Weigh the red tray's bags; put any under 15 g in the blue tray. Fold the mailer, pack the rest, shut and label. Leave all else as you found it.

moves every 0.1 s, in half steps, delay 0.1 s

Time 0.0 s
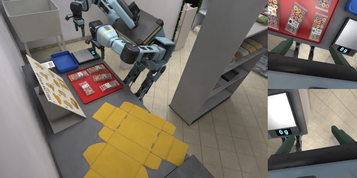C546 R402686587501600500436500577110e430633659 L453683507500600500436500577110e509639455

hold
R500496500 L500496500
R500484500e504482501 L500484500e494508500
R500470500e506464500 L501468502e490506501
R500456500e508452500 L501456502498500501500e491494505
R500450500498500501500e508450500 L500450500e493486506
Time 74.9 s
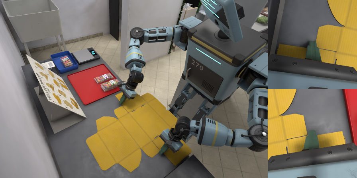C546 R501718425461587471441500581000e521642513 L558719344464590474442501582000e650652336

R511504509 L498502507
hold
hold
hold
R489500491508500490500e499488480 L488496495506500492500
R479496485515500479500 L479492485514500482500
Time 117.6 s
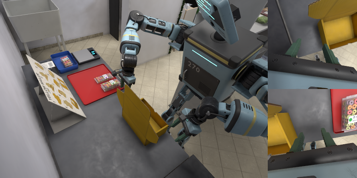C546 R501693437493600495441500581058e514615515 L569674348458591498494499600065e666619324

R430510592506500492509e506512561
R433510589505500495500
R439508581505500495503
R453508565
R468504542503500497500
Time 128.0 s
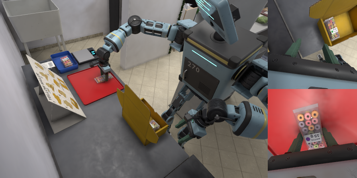C546 R466717483500600500443500582055e516631533 L570672347457590500500500600065e667620324

R500470500
R500438500
R501410498e509458518
R508400492e508454514
R527406470
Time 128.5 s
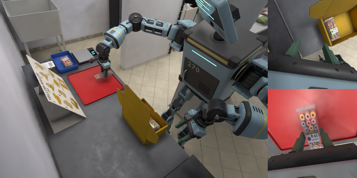C546 R466703483500600500443500582043e518623536 L570672347457590500500500600065e667620324

R550426447
R568454423
R579484410e493478469
R586498404e490480455
R587498402e487486445
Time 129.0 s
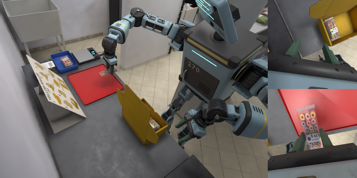C546 R483690465500600500443500582042e517617531 L570672347457590500500500600065e667619324

R587502402e488490439
R587502402e489488428
R583498401498498501500e492484419
R580502397e496488410
R574500393e500494402
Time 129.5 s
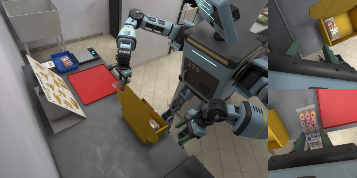C546 R506690439499600500442499581042e514613510 L570672347457590500500500600065e667619324

R569498390499500498500e506496395
R567502390e514500391
R565500389e522502390
R562504394e528508397
R555514404e530516405
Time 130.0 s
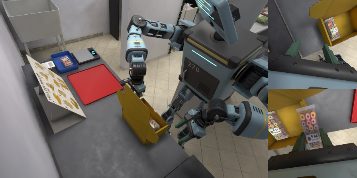C546 R524690410500600501442499581042e519614481 L570672346457590500500500600065e667619324

R532536435e522526436
R510560468e509536464
R495570489e502540483
R491574498e501544487
R495566497e502536491
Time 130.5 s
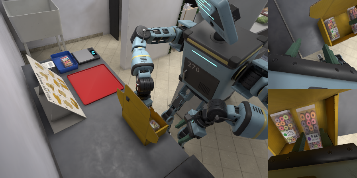C546 R530703398500600500442500582042e523623470 L570672347457590500500500600065e667619324

R498562499e504534491
R500556500e502532493
R498540501e503524495
R501528502e501516498
R499506498498500501526
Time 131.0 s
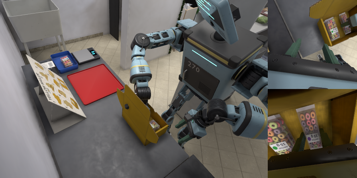C546 R529717398500600500442500581042e523630468 L570672346457590500500500600065e667619324

hold
R501500502
hold
R498496501
R500472500
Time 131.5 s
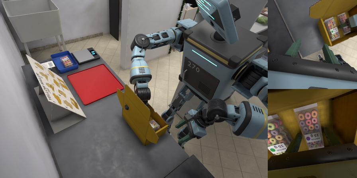C546 R529717398500600500442500581068e523630468 L570672347457590500500500600065e667619324

R500444500
R500418500
R501404502500498500500e498442515
R498398507497488503500e495436528
R493402519493474506500e491440544 L496498499500504500497
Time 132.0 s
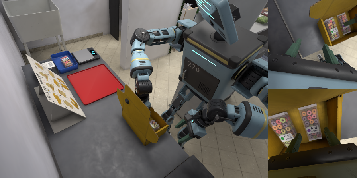C546 R529699398499600499441500580068e522618473 L570672347457590500500500600065e667619324

R488416532486456510500e483450567 L479492499500520500500
R484430540481442514500 L460482497500538500495
R478442541481436514500 L441478495499556498500
R470442535481436514495 L430470494500570500495e430494511
R458450528482434509500 L428472493501574502500
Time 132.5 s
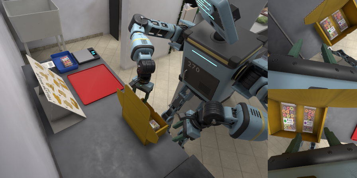C546 R525678407493598482410502544068e517609494 L560668346460591514532500595052e656619325

R445456519483434505494 L431472492499572502500
R435462512484434502500e490522555 L445480494499558502500
R429464507484434500495e493522535 L462484496499540502500
R427466505485434500500 L482490496498520501500
R429466507485436500497 L495494497498506501497
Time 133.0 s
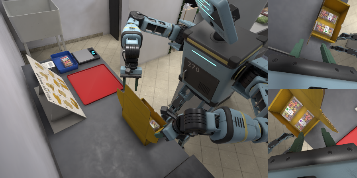C546 R509667411507594466401502485053e514615506 L546663344472590532575500567052e638620330

R443472505487448499500 L499500498498500501497
R460482505492462500500 L499502498500500500497
R480490501496478501500
hold
hold
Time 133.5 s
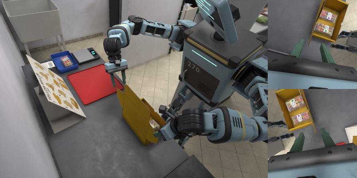C546 R498662412521591463413500450050e514618504 L546663344472591532575500566049e638620330

hold
hold
hold
R501526489500502500496 L493528506500500500497
R505552480500502500484 L485554512500500500485
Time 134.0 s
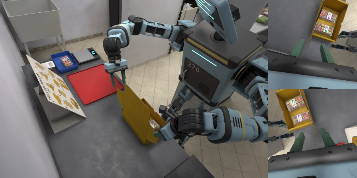C546 R498663411521591463413500451046e514619503 L545664344472591532575500566049e637621330

R510564476e498522484 L482564517e485522504
R509550479500500500466 L481550515500500500460
R507528488 L491530511500500500460
L499512504500500500460
R502500499 L500500500499500502460
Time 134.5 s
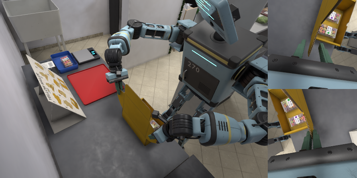C546 R500674407521591463413500451003e513623500 L542675347473591532576500565025e634625331

L500500500
R500500500
R500500500500502500500 L502500499500496500500
R507500502500518500500 L505500505500482500500
R514500506500536500500 L511500511500466500500
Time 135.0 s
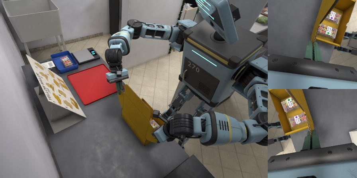C546 R500674407519591462410500456002e513623501 L542675348470591530572500569002e636625330

R521498507500550500500 L515502517501450498500
R522498506500558500500e504470530 L514502519501440498500e529474492
R523498502500562500500e505464519 L512502520499438498500
R520498499500560500500e505466505 L509502518499440498500
R517500495499556498500e505472495 L505504517501444498500
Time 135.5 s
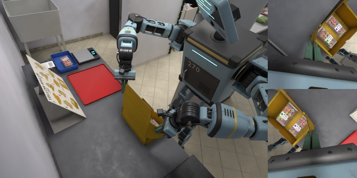C546 R506674409497591458400500506002e514616508 L546675352458590512528501596002e643619328

R517498493500554500500 L502502516501446498500
R517500493500554500500 L502502516501448498500
R515500494499552498500 L500502516501448496500
R514500492499552498500 L498504517501446496500
R514498490499554498500e510476454 L496504518501444498500
